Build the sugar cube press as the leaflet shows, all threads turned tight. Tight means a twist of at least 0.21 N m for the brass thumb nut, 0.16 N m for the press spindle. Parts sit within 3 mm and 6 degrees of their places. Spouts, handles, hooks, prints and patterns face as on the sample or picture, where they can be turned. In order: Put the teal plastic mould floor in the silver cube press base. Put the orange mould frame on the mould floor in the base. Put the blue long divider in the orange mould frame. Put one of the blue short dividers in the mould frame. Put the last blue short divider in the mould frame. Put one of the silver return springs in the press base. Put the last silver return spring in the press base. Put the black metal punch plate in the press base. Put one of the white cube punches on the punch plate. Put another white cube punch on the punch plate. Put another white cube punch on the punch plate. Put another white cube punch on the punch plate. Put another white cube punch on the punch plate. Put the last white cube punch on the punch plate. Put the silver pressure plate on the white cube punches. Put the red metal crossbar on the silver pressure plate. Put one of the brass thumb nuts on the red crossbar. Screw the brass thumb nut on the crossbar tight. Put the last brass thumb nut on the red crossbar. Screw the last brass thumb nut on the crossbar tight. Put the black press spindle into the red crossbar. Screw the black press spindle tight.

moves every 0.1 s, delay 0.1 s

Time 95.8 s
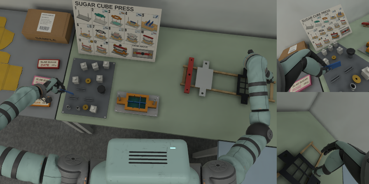C573 R645781354500600500598500482053t513506605i518572606m504573605e620746283 L416772337541591489484495401000t513467603i515457605m506462552e375695258

L531478498500514500500
L536492498499518501500
L538498499499519501500e502514523
L538498499500519500500
L539498498500519500500
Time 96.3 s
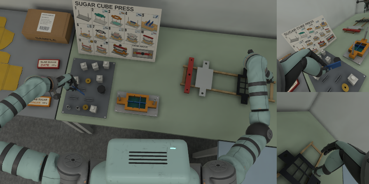C573 R645781354500600500598500482053t513506605i518572606m504573605e620746283 L435767336534591476454494411000t513467603i515457605m506462552e376699267

L539499497499519501500
L539498498499519501500
L539498498500519501500
L539499497500519501500
L539499497500519501500
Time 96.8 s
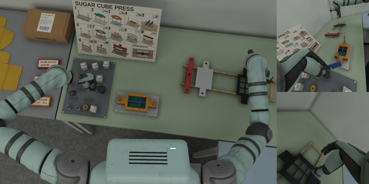C573 R645781354500600500598500482053t513506605i518572606m504573605e620746283 L456767335520591465425491434000t513467603i515457605m506462552e382709283

L539498497500519501500
L538498497500519500500
L538498498499519500500t502492497
L539499497500519501500e533508534
L539499497500518501500
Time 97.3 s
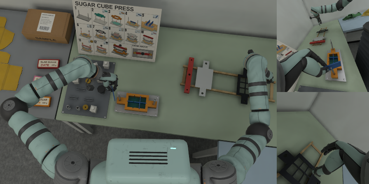C573 R645781354500600500598500482053t513506605i518572606m504573605e620746283 L477767334505591459407490466000t513468603i515457605m506462552e396715301

L538499497500518501500
L536501497500518501500
L532506497500516501500
L523515497500510500500
L514524498500504500500
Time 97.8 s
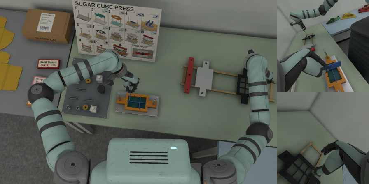C573 R646781354500600500598500482053t513506605i518572606m504573605e620746283 L495771334491591459401488495000t513468603i515457605m506462552e414721314

L506529498
L501531498
L499532499
L498532499
L499526499
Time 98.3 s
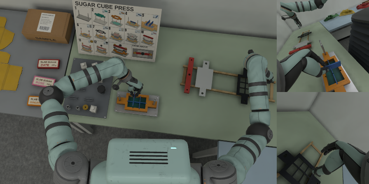C573 R645781354500600500598500482053t513506605i518572606m504573605e620746283 L497789334490591459401487496000t513468603i515457605m506462552e419732313

L499518499
L499510499
L499504499
hold
hold
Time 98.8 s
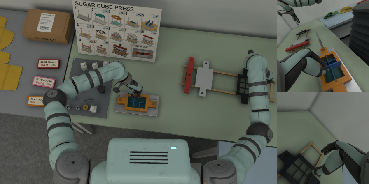C573 R645781354500600500598500482053t513506605i518572606m504573605e620746283 L497795334490591459401487496000t513468603i515457605m506462552e420735312

Lt503491497
hold
hold
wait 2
L498499499
hold
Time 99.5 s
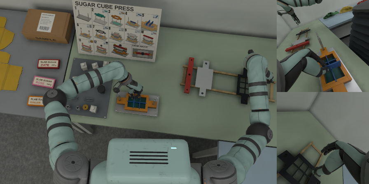C573 R645781354500600500598500482053t513506605i518572606m504573605e620746283 L497795334490591459401487496000t514468604i515457605m506462552e420735312

hold
hold
L499500499501500502500
L499501499502500503500
L499501500
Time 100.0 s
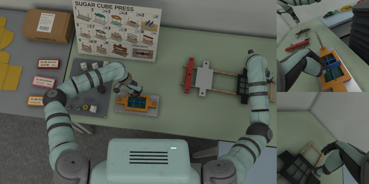C573 R645781354500600500598500482053t513506605i518572606m504573605e620746283 L497795334488591461401485496000t514468604i515457605m506462552e420735312

L499500499500500501500
hold
L500499499
L501500499
hold
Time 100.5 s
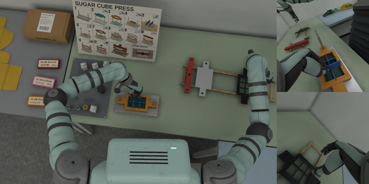C573 R645781354500600500598500482053t513506605i518572606m504573605e620746283 L497796334487591461401484496000t514468604i515457605m506462552e421735313

L500499499
L500499499
L501499499
L500499499
L498499499500500497500
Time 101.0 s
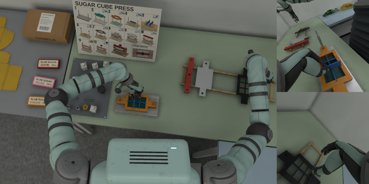C573 R645781354500600500598500482053t513506605i518572606m504573605e620746283 L497796334487591461401484496000t514468604i515457605m506462552e421735313

L497500498500500494500
L496500498500500493500
L496500498499500493500
L497500500499500493500
L497501500499500494500
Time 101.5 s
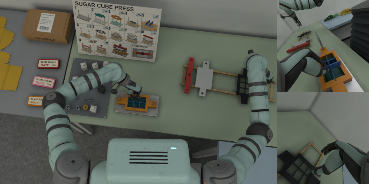C573 R645781354500600500598500482053t513506605i518572606m504573605e620746283 L496797334498591460400496496000t514468604i515457605m506462552e418739310

L497500500500500496500
hold
hold
hold
L499500500498499500500
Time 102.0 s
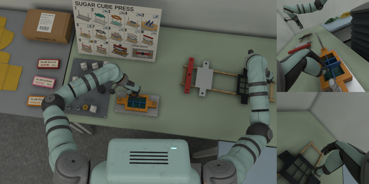C573 R645781354500600500598500482053t513506605i518572606m504573605e620746283 L496797334501591460400500496000t514468604i515457605m506462552e417741308

L499501501497499501500
L499502500498499501500
L499502500498500500500
L499501500499500500500
L499500499
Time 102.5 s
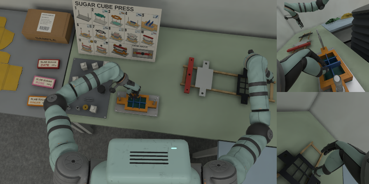C573 R645781354500600500598500482053t513506605i518572606m504573605e620746283 L496799334501590456400499495000t514467603i515457605m506462552e419741309

hold
L498500498
hold
L498499498501500500500
L498499498
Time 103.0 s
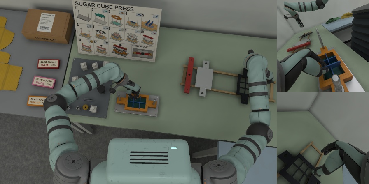C573 R646781354500600500598500482053t513506605i518572606m504573605e620746283 L496799334501590456400499495000t514467603i515457605m506462552e418742309

L498500498501500500500t502492498e500498501
L499500498502500500500e500498501
L499500499502500499500
L498500499
L498499499501500500500
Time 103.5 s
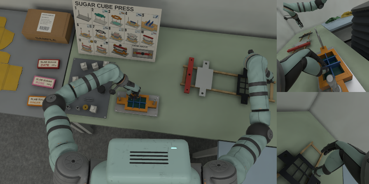C573 R645781354500600500598500482053t513506605i518572606m504573605e620746283 L496800334502591458400500495000t514467604i515456605m506462552e417741308

hold
hold
L499501499499500501500
L499503499499500502500
L499503499499500502500
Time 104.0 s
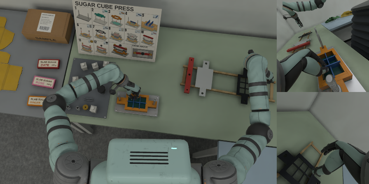C573 R645781354500600500598500482053t513506605i518572606m504573605e620746283 L496801334500591458400498495000t514467604i515456605m506462552e418741309

L500503499499500502500
hold
L499500499
hold
hold
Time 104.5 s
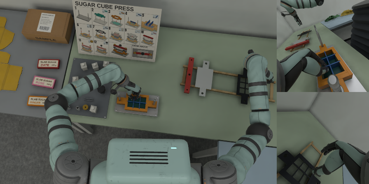C573 R645781354500600500598500482053t513506605i518572606m504573605e620746283 L496802334499590457400496495000t513467604i515456605m506462552e419742309

Lt502494498i501508497
Lt500498499i500503499
Lt500501500i500499500
Lt500501500i500499500
Lt500502500i500498500
Lt501502500i500498500
Lt501504500i500496500
Lt500502500i499495500m500500501
Lt499502500m500501505
Li499497500
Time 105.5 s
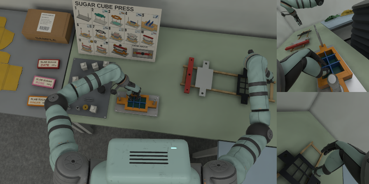C573 R645781354500600500598500482053t513506605i518572606m504573605e620746283 L496802334499590457400496495003t514472604i514450605m506462553e419742309

Lt499501500
Li499499500m500502504
Lt500501500
Lm500501503
hold
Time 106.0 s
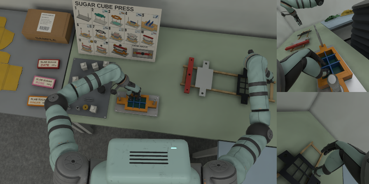C573 R645781354500600500598500482053t513506605i518572606m504573605e620746283 L496802334499590457400496495004t513473604i513448605m506465560e419742309

L499497499
L499492499m500499501
L499486499
L500479498
L499475499m499499501
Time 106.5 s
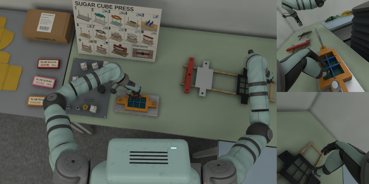C573 R645781354500600500598500482053t513506605i518572606m504573605e620746283 L496797334498590457400496495004t513473604i513448605m506464561e418739310

L499477499
L500483499
L499490499
hold
hold
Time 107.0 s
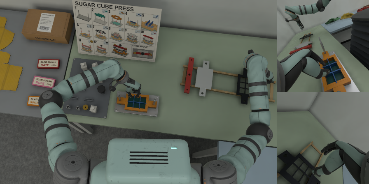C573 R645781354500600500598500482053t513506605i518572606m504573605e620746283 L496790334498590457400496495005t513473604i513448605m505463562e416735311

hold
Lt500502501i500498501m500500501
Lt500509502i500489502m500499508
Lt500522502i502477502m499488529
Lt500530499i505472499m499469539
Lt500528497i504475497m500452532
Li505485497m501463515
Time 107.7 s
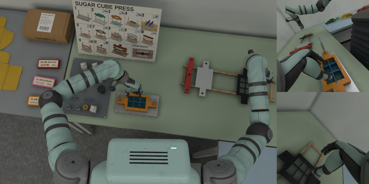C573 R645781354500600500598500482053t513506605i518572606m504573605e620746283 L496790334498590457400496495051t513497606i516422607m504445598e416735311

Lt500509498m501477502
Lm501489499
Li501499500
hold
hold
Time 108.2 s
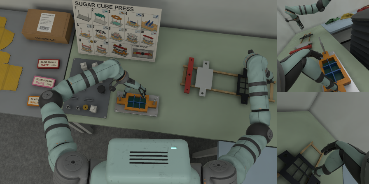C573 R645781354500600500598500482053t513506605i518572606m504573605e620746283 L496790334499590457400496495080t513511603i520411604m505411605e416735311

L499490500
L496482501t500492501i500503501m500503500
L483478507500497500500t500487501i500508501m500508500
L468476513500493500500t500485501i500512500m500512500
L458477515500491500500t500487500m500512500
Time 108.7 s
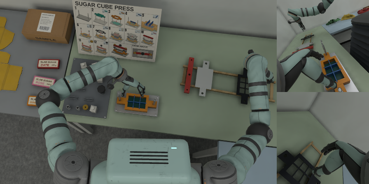C573 R646781354500600500598500482053t513506605i518572606m504573605e620746283 L491782336500590457400496491071t513501604i520418607m505416605e410729309

L453480514500490499500t500487500i500505498m500512500e471483486
L450483510500490499500t500486500i500506499m500512500
L449486505499490500500t500493500i500511500m500512500
L455491499499488500500t500495500i500513500m500511500
L462495495500485499500t500497500i500510500m500505500
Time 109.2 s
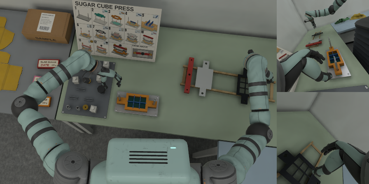C573 R645781354500600500598500482053t513506605i518572606m504573605e620746283 L465773342509590458404497472037t513484604i520433605m505435605e393721297

L466499492500483499500i500505500m500503500
L469500490500482499500i500501500m500502500
L471501488500482499500t500494499i500502500m500505499
L472503487500482499500t500499500i500501500m500501500
L473504485500482499500
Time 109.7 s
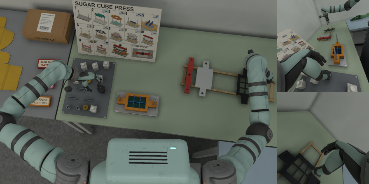C573 R645781354500600500598500482053t513506605i518572606m504573605e620746283 L448774337524590464419499442025t513479604i520440605m505442605e380715279

L474505483499482499500
L475505483499482499500
L476506482500482499500
L476507481500483500500
L477508482500483500500
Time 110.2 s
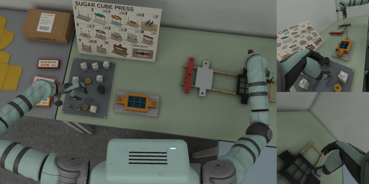C573 R645781354500600500598500482053t513506605i518572606m504573605e620746283 L434777328537589475444500417027t513480604i520441605m505441605e374704262

L479513484500485499500
L482520486500488499500
L488530491500493500500
L494535495
L498529497
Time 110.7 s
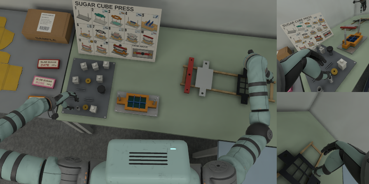C573 R645781354500600500598500482053t513506605i518572606m504573605e620746283 L425790322542589483463500407027t513480604i520441605m505441605e373707257

L499519499
L500509499
L501503498
hold
L500499499
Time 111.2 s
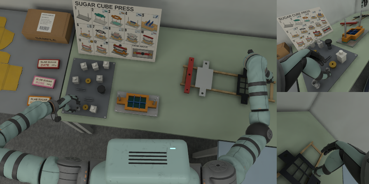C573 R645781354500600500598500482053t513506605i518572606m504573605e620746283 L425798322542589483463500407027t513480604i520441605m505441605e373712258

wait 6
L501499499
hold
L500498499
hold
L500500499
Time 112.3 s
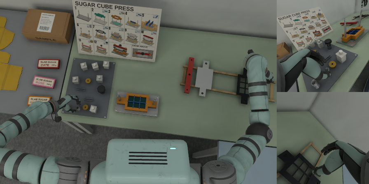C573 R645781354500600500598500482053t513506605i518572606m504573605e620746283 L425798322542589483463500407027t513480604i520441605m505441605e373712258

L500506499
L500513499
L500516500
L500515499
L501509499
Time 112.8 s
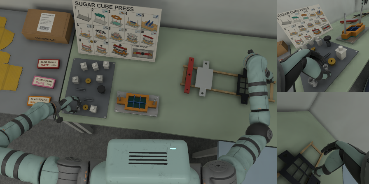C573 R645781354500600500598500482053t513506605i518572606m504573605e620746283 L425805322542589483463500407027t513480604i520441605m505441605e373718259

L500502499
hold
Lt500498500i500502500m500503500
Lt500495500i500505500m500505500
Lm500505500
Lt500496500i500505500m500505500
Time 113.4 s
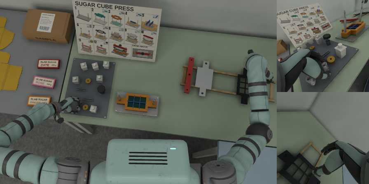C573 R645781354500600500598500482053t513506605i518572606m504573605e620746283 L425806322542589483463500407021t513478604i520444605m505444605e373719259

Lt500496500i500505500m500505500
Lt500496500i500505500m500505500
Lt500496500i500505500m500505500
Lt500501500i500505500m500500499
Lt500496499i500501500m500502499
